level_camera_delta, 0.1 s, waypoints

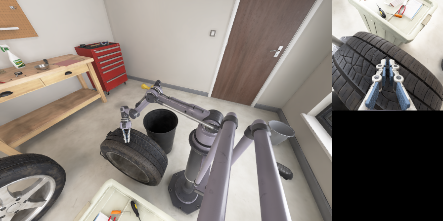R -299 720 504, 6 81 -58, -98 -7 -20, 6. Camera 1396, 0 64 76, 100 0 0

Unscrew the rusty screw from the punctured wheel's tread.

R501504499501500501502
